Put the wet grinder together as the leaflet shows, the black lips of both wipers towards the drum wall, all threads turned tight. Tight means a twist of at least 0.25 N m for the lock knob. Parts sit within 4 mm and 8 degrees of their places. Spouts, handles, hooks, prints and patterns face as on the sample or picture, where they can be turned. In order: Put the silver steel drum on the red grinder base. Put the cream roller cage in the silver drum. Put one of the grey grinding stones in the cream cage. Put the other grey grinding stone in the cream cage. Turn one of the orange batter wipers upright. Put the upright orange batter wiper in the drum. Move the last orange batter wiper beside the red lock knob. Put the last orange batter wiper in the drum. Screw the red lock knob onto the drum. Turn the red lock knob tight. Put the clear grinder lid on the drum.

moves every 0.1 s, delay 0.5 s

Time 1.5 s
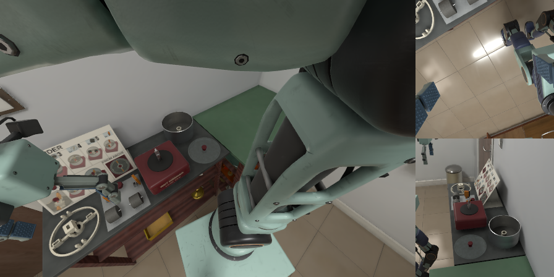C547 R432576271499600500591500542138e520497273

hold
R499500501
R496500504
R491500510
R485500516501500500500
R479500524
R474501532501499500500
R471503541
R469505550501500500500
R470507559501500500500e462508518
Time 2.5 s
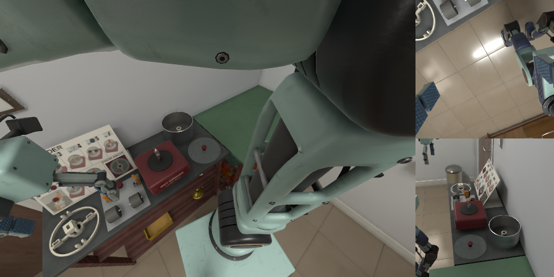C547 R430576273499600500591500542138e518497273

R471511569501499500500e461511526
R476514579501499500500e462514531
R483518584e465518536
R491521589501500500500e471521542
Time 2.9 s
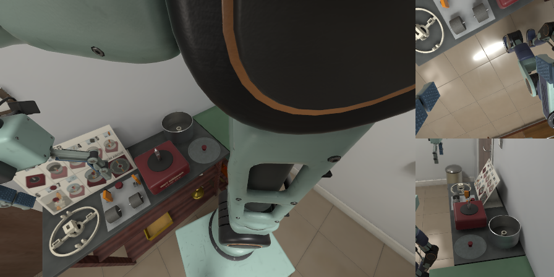C547 R419577287500600501590499543138e506498274

R500525595e476525548
R510528596e483527549
R521530596501500501500e490529552
R530532593500500501500e498531552
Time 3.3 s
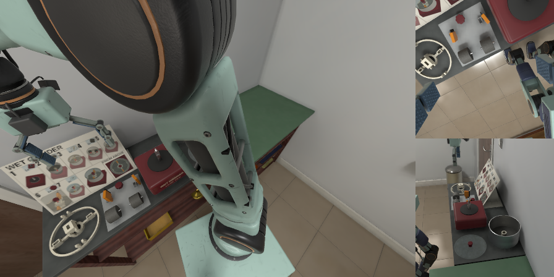C547 R406581316502600502590498544138e488503285

R536533585e504531549
R542533579501501501500e509531546
R546531571501501501500e514530541
R545528559e516526534
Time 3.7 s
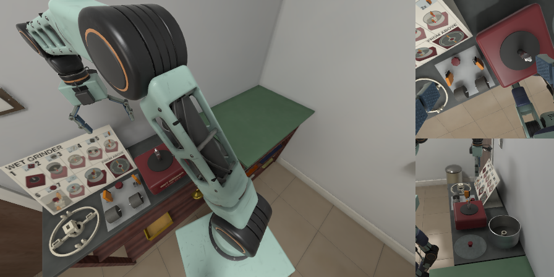C547 R405592357502600501590497544138e476515306

R544526549501501501500
R538522539
R531517529
R523512520
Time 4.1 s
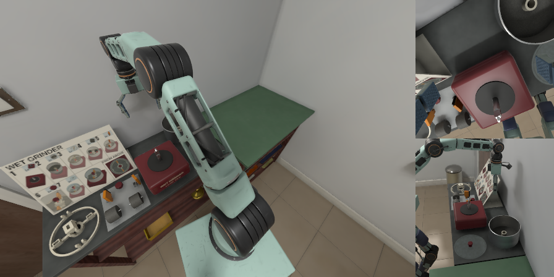C547 R421607396501600500590499544138e477530329

R513507511
R505503504
hold
hold
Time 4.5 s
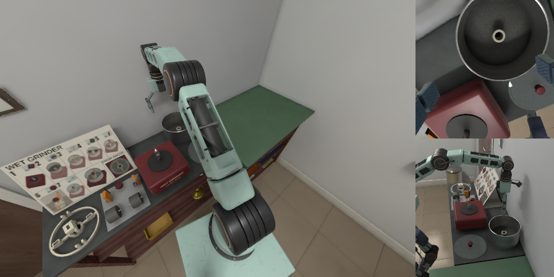C547 R440618419500600499591500543138e483541342

hold
R500504502500500500460
R500511503499500500460
R500522504499501500460
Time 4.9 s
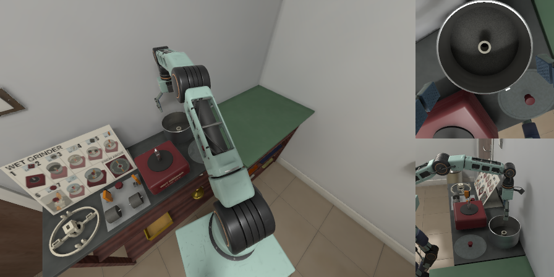C547 R447622425500600500591500542138e486545346

R500531503500500500460
R500535501500500500460
R501538500500500500460
R500539501501500500470
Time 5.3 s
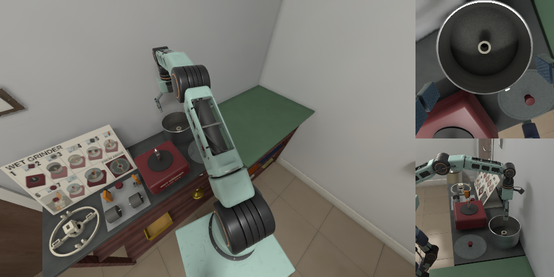C547 R447623425500600500591500542138e486545346

R500539500
R500538500
R501538500500500500500
R500533500
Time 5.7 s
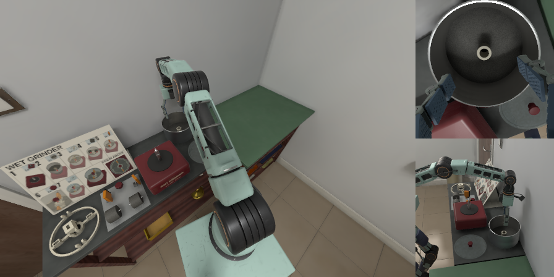C547 R447635426500600499591500542090e485550348

R500526500
R500519500
R500513500
R500507500
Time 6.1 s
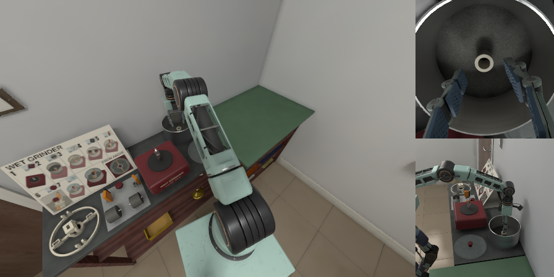C547 R447652426500600500591500542060e484556351

hold
hold
R500499500500500500460
R500499500500500500460
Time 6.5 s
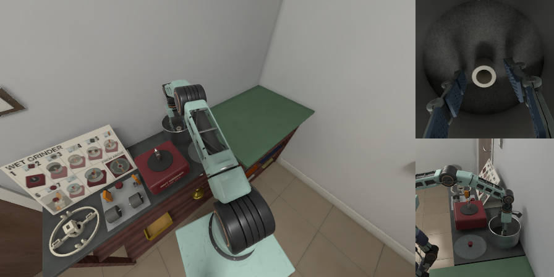C547 R447664426500600500591500542060e483562352

R500500500500500500460
R500500500500500500460
R500500500500500500463
R501500501
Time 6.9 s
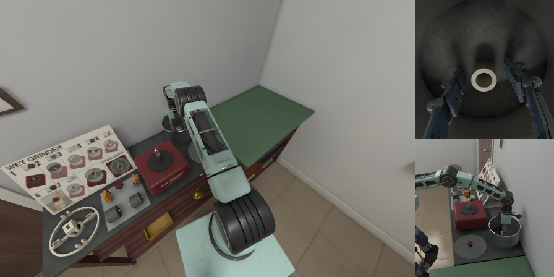C547 R447666426500600500591500542060e483563353

hold
hold
hold
hold
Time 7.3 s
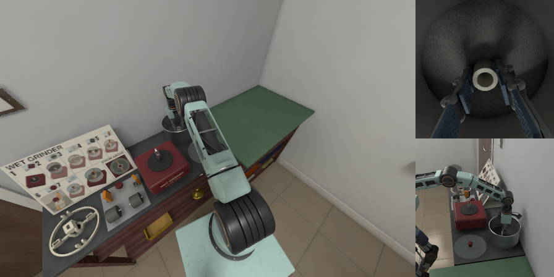C547 R447666426500600500591500542033e483563353

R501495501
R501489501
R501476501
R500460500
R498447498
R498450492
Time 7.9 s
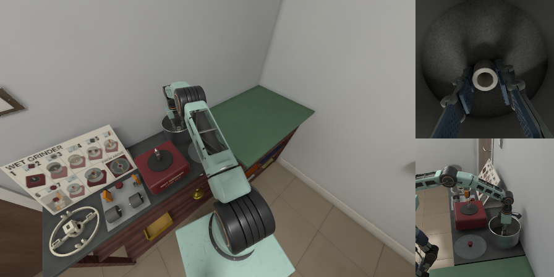C547 R447666426500600500591500542033e483563353

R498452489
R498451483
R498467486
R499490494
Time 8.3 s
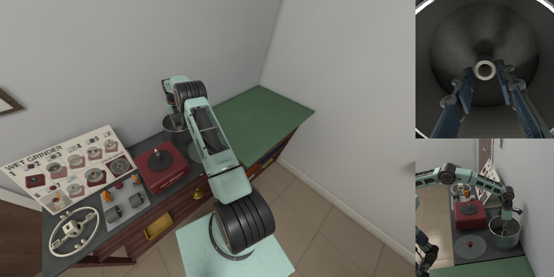C547 R447654426500600501591500542034e484558351

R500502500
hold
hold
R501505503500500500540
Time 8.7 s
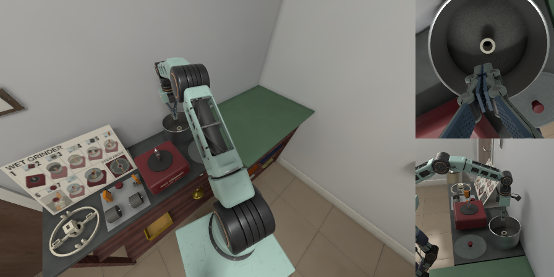C547 R446633421500600501591500542000e485544345

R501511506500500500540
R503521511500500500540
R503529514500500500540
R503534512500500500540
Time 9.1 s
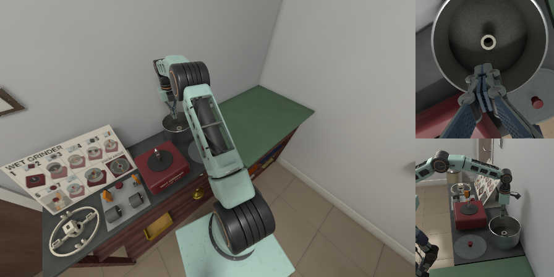C547 R446632420500600500591500542000e486542344

R502535508501500500528
R501534504
R500534501
R500532500
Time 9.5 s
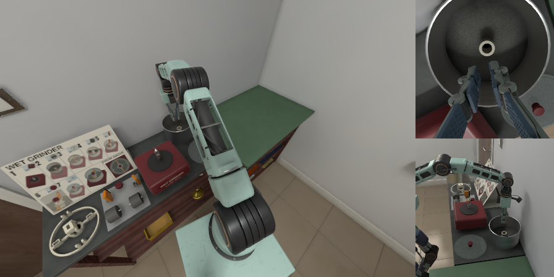C547 R447639423500600500591500542025e485546346

R500527500
R500521500
R499514500
R499506500
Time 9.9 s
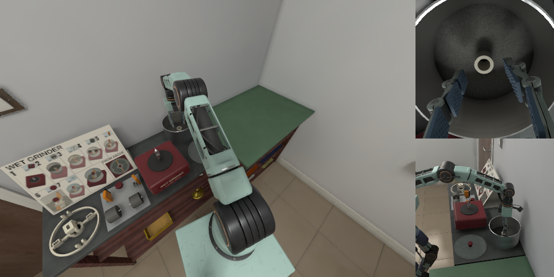C547 R447654426500600500591500542059e484556350

R500501500
hold
R500500500500500500460
R500500500500500500460
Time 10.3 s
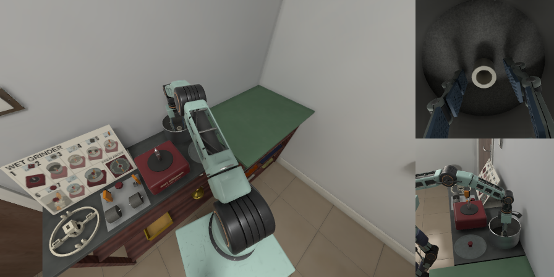C547 R447665426500600500591500542060e483562352

R500500500500500500460
R500500500500500500460
R500500500500500500462
hold
hold
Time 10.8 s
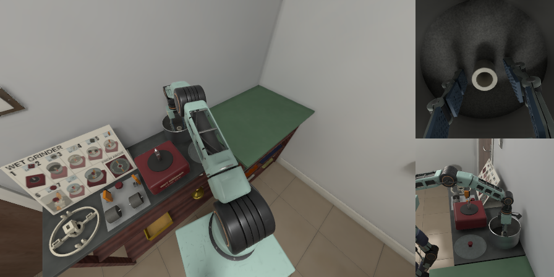C547 R447666426500600500591500542059e483562352

hold
hold
hold
R500497501
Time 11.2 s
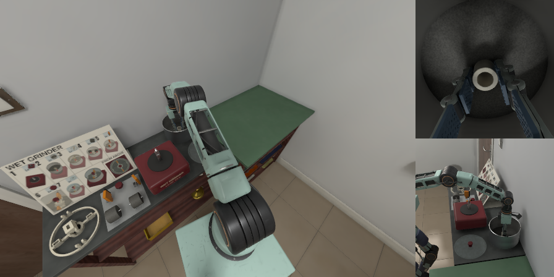C547 R447666426500600500591500542033e483562352

R500494501
R500488500
R501481500500500500500
R500479501
R499483501
R499484500
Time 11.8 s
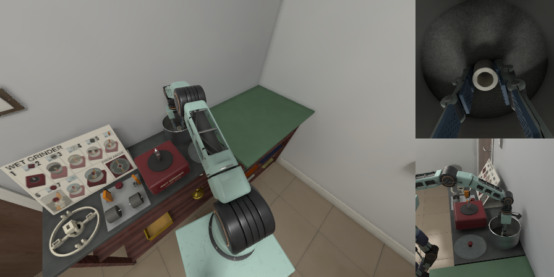C547 R447666426500600500591500542033e483562352

hold
hold
R500495499
R500494499
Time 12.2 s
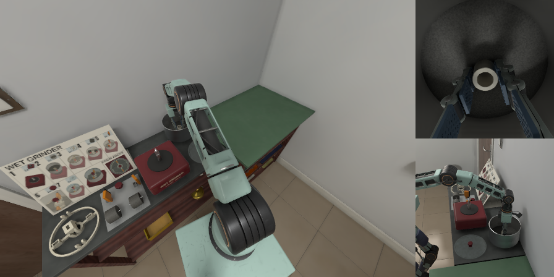C547 R448662426500600500591500542033e484560352

R500489499
R500483499
R500473499
R500464498
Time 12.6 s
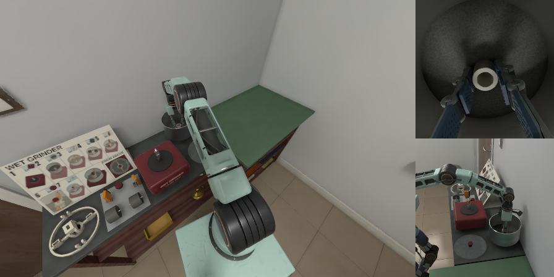C547 R447660426500600500591500542033e484559351

R500454496
R500449492
R499445487
R498447481
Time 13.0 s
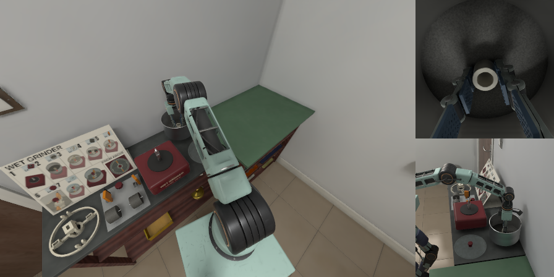C547 R447658426500600500591500542033e484558351

R496450474
R495454469
R495459463
R494464459
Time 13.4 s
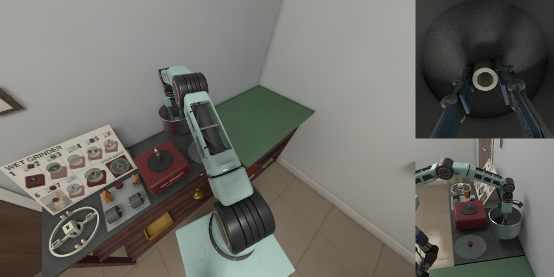C547 R447642424500600500591500542033e485549347

R494469454
R493474453
R493479451
R493483450
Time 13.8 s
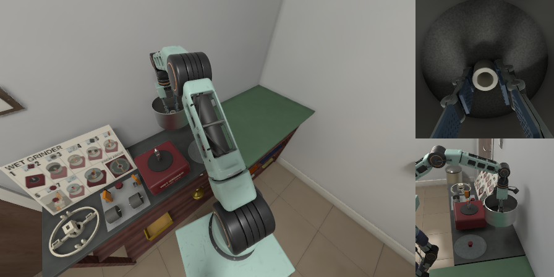C547 R445622414500600500591499542033e487533338

R493487449
R492489449499500500500
R492492450
R493494452
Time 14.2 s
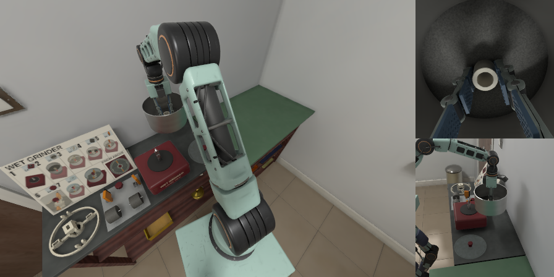C547 R443611394501600501591499542033e490518323

R495495459
R495495467
R497496478
R498497488
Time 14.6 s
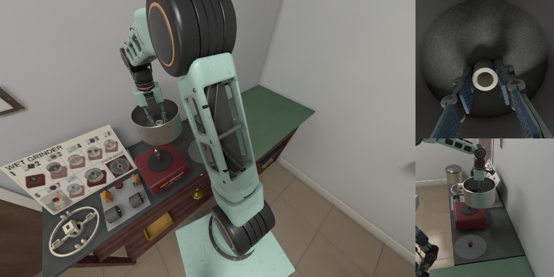C547 R439608372501600501591499542033e494508308

R500496495
hold
hold
hold
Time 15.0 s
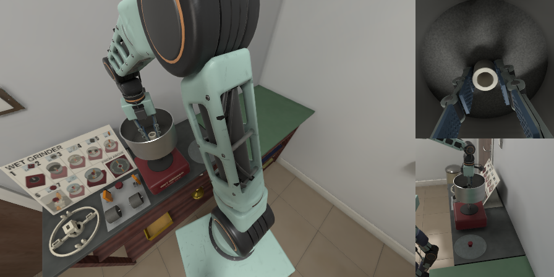C547 R437608354501600501591499542033e497504298

hold
hold
hold
hold
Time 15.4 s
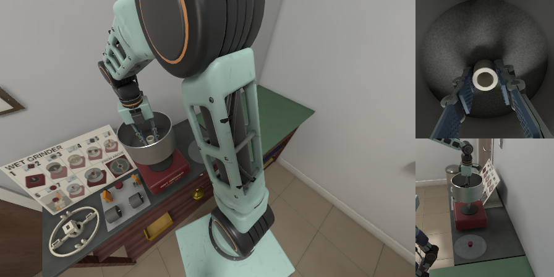C547 R436609351501600500590499543033e497503297

R501494499
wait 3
R500499501
R499505502
R499513502
R500518501
R500520500
R501520499
R501520499
